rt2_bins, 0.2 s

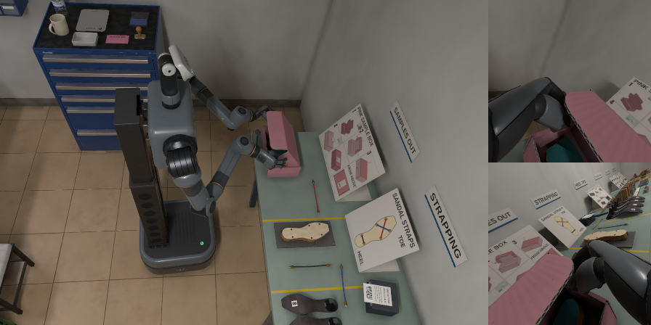R 547 -26 151, 86 25 -45, 27 -96 -1, 0, tips 18 39 123, 24 56 125, 6 54 124, -14 43 56. L 568 222 152, 82 -37 -44, -41 -91 1, 0, tips 18 -39 123, 24 -56 126, 6 -54 125, -13 -51 120. Base. Camera 79 -969 1543, 16 55 -82, 98 -16 9

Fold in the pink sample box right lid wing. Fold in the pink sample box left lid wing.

0 124 128 123 128 119 129 255 128 128 128 128 129 129 128 128 128 128 128 128 124 130 122 129 120 126 255 128 128 128 128 128 128 128 128 128 128 128 128 128 128 128
